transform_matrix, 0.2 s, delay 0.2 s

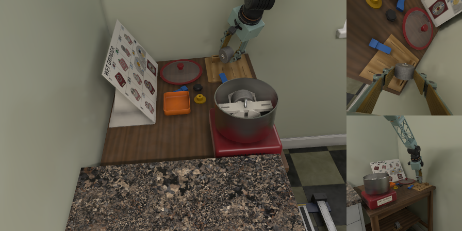R 1098 392 96, 41 23 -88, 77 43 47, 71. Camera -89 592 850, 72 6 -69, -1 -100 -10
matrix: -0.489 0.768 0.414 1.098 0.872 0.432 0.228 0.392 -0.004 0.473 -0.881 0.096; gripper: 0.071

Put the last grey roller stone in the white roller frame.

matrix: -0.532 0.752 0.389 1.056 0.846 0.480 0.230 0.394 -0.013 0.452 -0.892 0.180; gripper: 0.058
